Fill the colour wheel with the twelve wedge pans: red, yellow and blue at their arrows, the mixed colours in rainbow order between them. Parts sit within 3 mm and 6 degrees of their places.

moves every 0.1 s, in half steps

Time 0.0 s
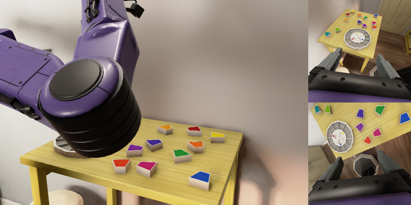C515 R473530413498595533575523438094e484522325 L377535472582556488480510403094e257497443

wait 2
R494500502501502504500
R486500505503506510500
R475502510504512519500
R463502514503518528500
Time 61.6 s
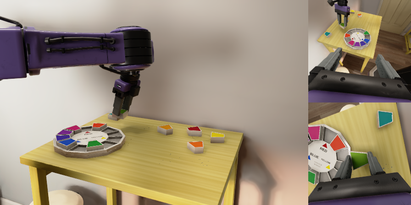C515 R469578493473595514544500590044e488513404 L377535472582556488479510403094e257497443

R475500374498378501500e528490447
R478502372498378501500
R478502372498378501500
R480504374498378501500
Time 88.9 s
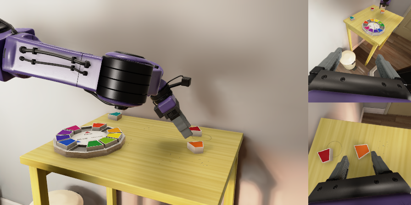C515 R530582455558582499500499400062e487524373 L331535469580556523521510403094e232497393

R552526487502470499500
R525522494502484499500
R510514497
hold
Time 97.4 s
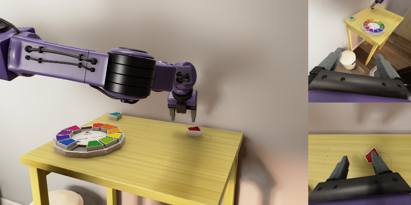C515 R530582489508581558599501485062e489522381 L331535469580556523521510403094e232497393

R568518505506434498500
R542520504506456498500
R521516502503476498500
R509512499
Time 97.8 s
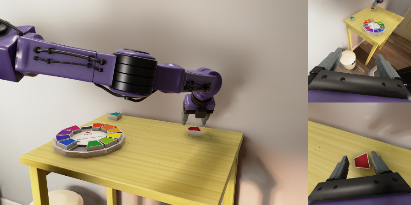C515 R537585489493580560599500511062e490524391 L331535469580556523521510403094e232497393

hold
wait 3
R500500500
hold
R500504500
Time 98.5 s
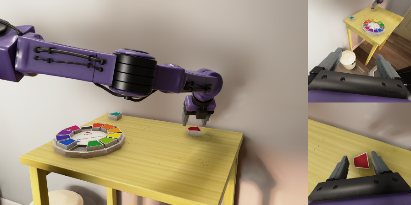C515 R537585489493580560599500511062e490524392 L331535469580556523521510403094e232497393

R500514500
R500524500
R500528500
R500526500
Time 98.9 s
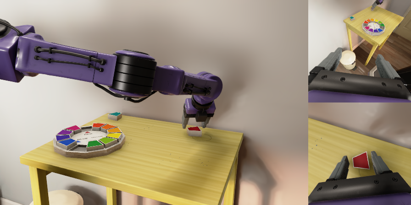C515 R537589489493580560599500511062e489525393 L331535469580556523521510403094e232497393

R498518501
hold
R500502500
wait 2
R500500500500500500478
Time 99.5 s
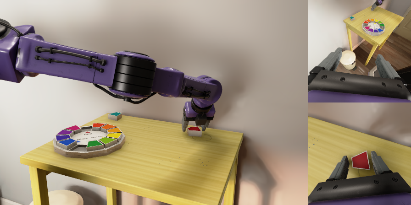C515 R537591489493580560599500511062e489525394 L331535469580556523521510403094e232497393

hold
hold
hold
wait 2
R500494500
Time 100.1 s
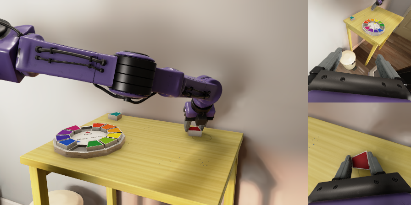C515 R537591489493580560599500511044e489525394 L331535469580556523521510403094e232497393

R500486500500500500495
R500470500
R497444500
R484430499500492500500
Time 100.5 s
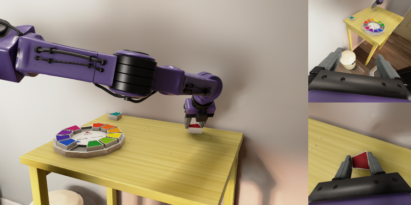C515 R537587489493580560599500511044e490524393 L331535469580556523521510403094e232497393

R462432498500480500500
R426448500500462500500
R384468501500442500500
R348486499500424500500
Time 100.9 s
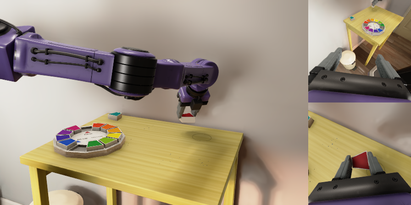C515 R527577489483580558596499528044e490523388 L331535469580556523521510403094e232497393

R327496497501412502500e502490496
R316500496500406503500
R312500494500402503500
R311500492500402503500
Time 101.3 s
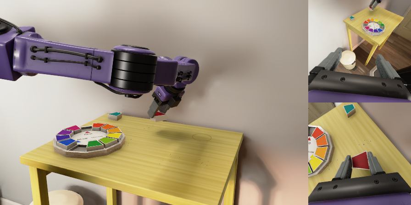C515 R499577489458580543570499571044e490521389 L331535469580556523521510403094e232497393

R314500490498402501500
R316500488498402501500
R320500488498402501500
R323504488498402501500
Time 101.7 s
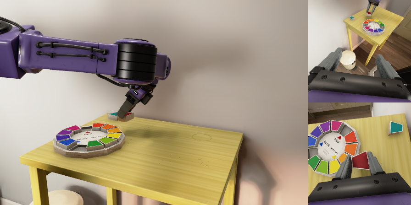C515 R469577487442580514523500597044e490518398 L331535469580556523521510403094e232497393

R327510487500404500500
R346516489501414502500
R376518489500432503500
R414518491500452503500
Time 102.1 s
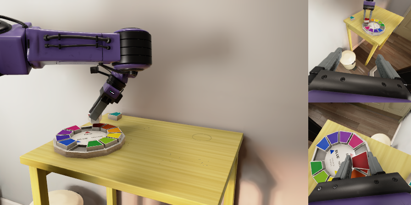C515 R443579485442580484473500596044e487513414 L331535469580556523521510403094e232497393

R452514495
R479508498500488500500
hold
hold
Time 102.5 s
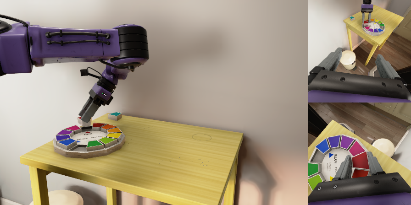C515 R437581485444580477462500593044e486512419 L331535469580556523521510403094e232497393

hold
hold
R500504500
R500508500
R499512498
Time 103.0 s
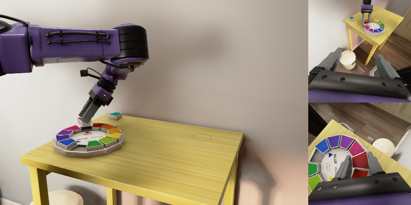C515 R437582485444580477462500593044e485512419 L331535469580556523521510403094e232497393

R499514498
R500514500
R500514500
R500514500
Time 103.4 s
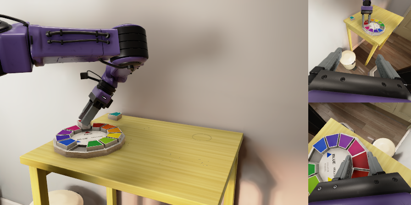C515 R437584485444580477462500593044e485512420 L331535469580556523521510403094e232497393

R500516500
R500516500
R500514500
R500514500
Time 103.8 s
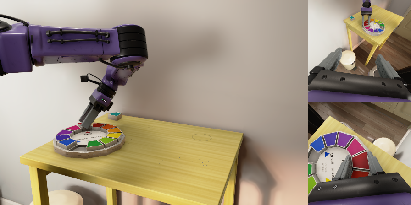C515 R437587485444580477462500593044e485512421 L331535469580556523521510403094e232497393

R500514500
hold
R500506500
hold
hold
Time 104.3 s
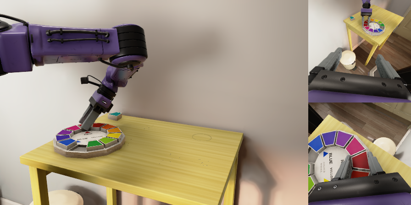C515 R437588485444580477462500593044e484512422 L331535469580556523521510403094e232497393

R500502500500500500518
hold
hold
hold
hold
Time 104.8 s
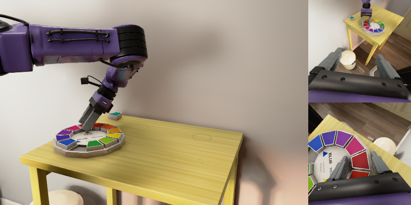C515 R437588485444580477462500593062e484512422 L331535469580556523521510403094e232497393

R500494500
R500486500
R500470500
R502458506500504500500
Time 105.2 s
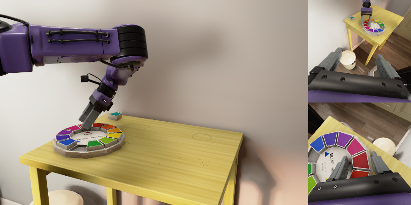C515 R437585485444580477462500593062e485512421 L331535469580556523521510403094e232497393

R512456526500516500500
R524464557500534500500
R542478598500558500500
R558490634500578500500
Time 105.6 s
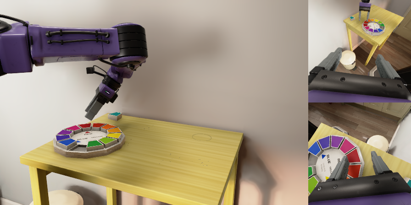C515 R441580495441580489483500599062e485511421 L331535469580556523521510403094e232497393

R571498659499594498500
R577504667500600497500
R577512659502596499500
R569520638502586499500
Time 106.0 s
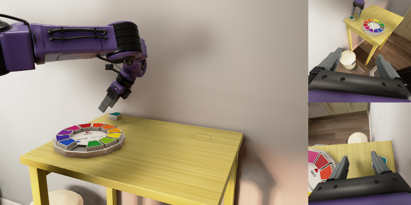C515 R453581521444580520535501594062e480510429 L331535469580556523521510403094e232497393

R552526601502562499500
R532528564502540499500
R515522531
R505514514
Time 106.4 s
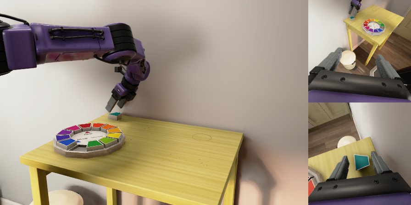C515 R458585532450580532555501583062e476511435 L331535469580556523521510403094e232497393

R502508503502504499500
hold
R500502500
hold
hold
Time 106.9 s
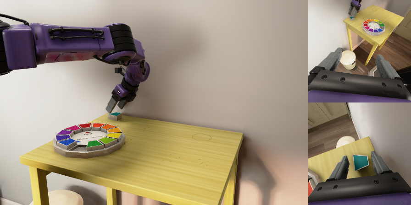C515 R458586532451580533556500583062e476512436 L331535469580556523521510403094e232497393

R500510500
R500520500
R500530500
R500532500
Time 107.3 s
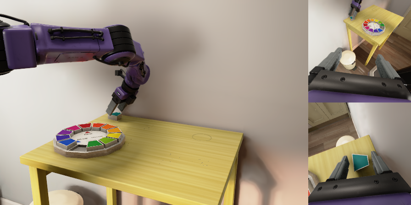C515 R458589532451580533556500583062e476513436 L331535469580556523521510403094e232497393

R500522500
R502512499
hold
hold
hold
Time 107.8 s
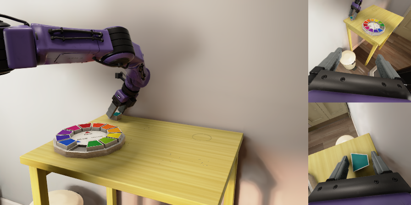C515 R458591532451580533556500583062e475514437 L331535469580556523521510403094e232497393

R500500500500500500478
hold
hold
hold
R500496500
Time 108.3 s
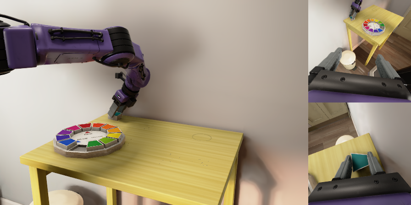C515 R458591532451580533556500583044e475514437 L331535469580556523521510403094e232497393

R500488500500500500495
R499468498
R499440498
R496426488500498500500
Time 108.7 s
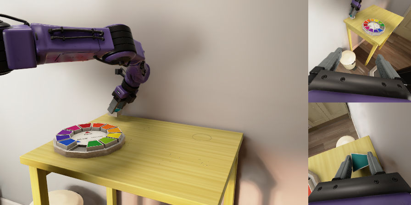C515 R458585532451580533556500583044e476512436 L331535469580556523521510403094e232497393

R494430468500494500500
R487450435500490500500
R480472401500484500500
R473488371500480500500
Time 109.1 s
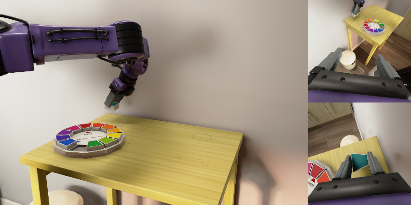C515 R456577521449581531551500586044e483510425 L331535469580556523521510403094e232497393

R470496354498476501500
R468498345498476501500e538536366
R467500343498474501500
R469500342500474500500
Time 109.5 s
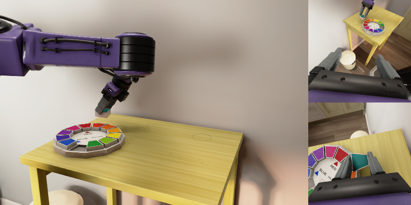C515 R451577496446580524540499592044e490516404 L331535469580556523521510403094e232497393

R469500342500474500500
R469500342498474501500
R469500342498476501500
R470504344498476501500e477500373
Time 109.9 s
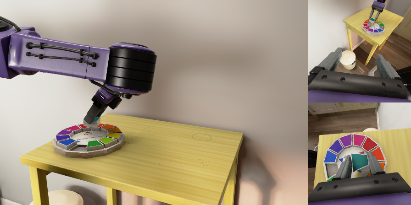C515 R447577471443580517527499596044e490520382 L331535469580556523521510403094e232497393

R470510346498476501500e470488378
R474516363497478500500
R479518389497482500500
R486518423497486500500
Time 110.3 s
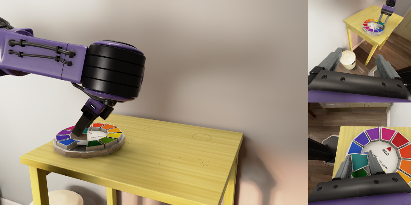C515 R443579449442580510516499599044e485519363 L331535469580556523521510403094e232497393

R493514456
R497510480498496501500
R500504493
hold
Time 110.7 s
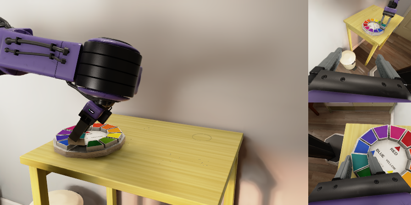C515 R442581446441580508514500599044e483518360 L331535469580556523521510403094e232497393

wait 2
R500504500
R500508500
R500512500
R500514500
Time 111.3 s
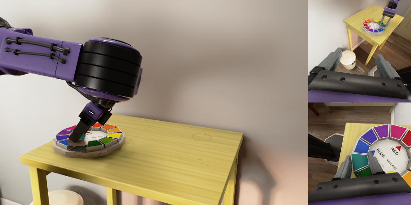C515 R442582445441580508514500599044e483518360 L331535469580556523521510403094e232497393

R500514500
R499514498499500498500
R499514498
R500514500
